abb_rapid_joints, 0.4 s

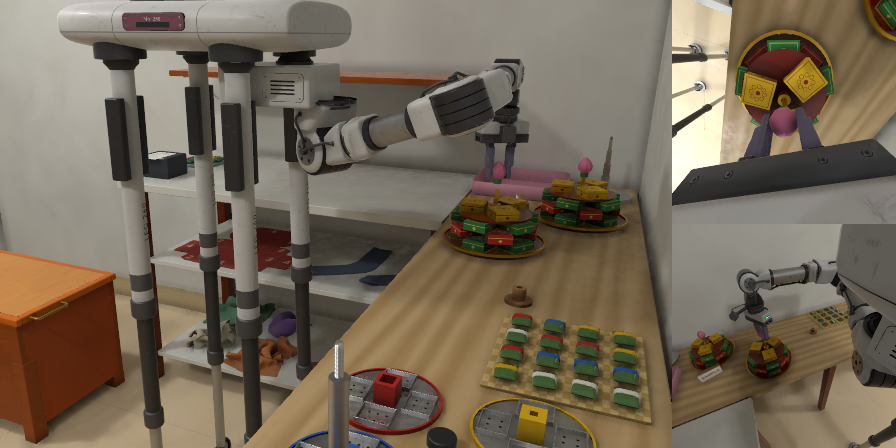R joints 34 108 -76 117 -68 94 -28, 596 196 175, 0 0 -100, 91 42 0, 32. Torso joints 564. Base. Camera 654 -1218 479, -29 91 -30, 95 31 1
MoveAbsJ [33.5,108.0,-76.2,117.3,-67.9,93.7,-28.2], vmax, fine, tool0;
g_MoveTo 31.7;
Set_torso [563.8];
Set_base [0.0,0.0,0.0];

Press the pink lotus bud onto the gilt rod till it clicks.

MoveAbsJ [34.0,107.2,-76.8,118.3,-69.1,92.6,-28.0], vmax, fine, tool0;
g_MoveTo 18.4;
Set_base [-0.1,-0.1,0.0];
